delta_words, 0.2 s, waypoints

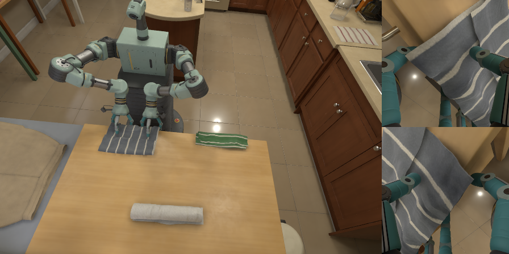R -338 1002 674, -5 79 -61, 6 61 79, 82, tips 0 -49 147, 42 25 147, -42 24 147. L -166 1001 661, -5 79 -61, -6 -61 -79, 80, tips 0 49 146, 41 -24 146, -42 -24 147. Base. Camera 1848, 6 82 58, 100 -7 0

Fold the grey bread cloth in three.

R up 4 away 2 tipaway 0 close 16t500509499i489493498m511494498 L right 1 up 4 away 1 tipaway 1 close 14t500492499i491506498m510506498 B500500500
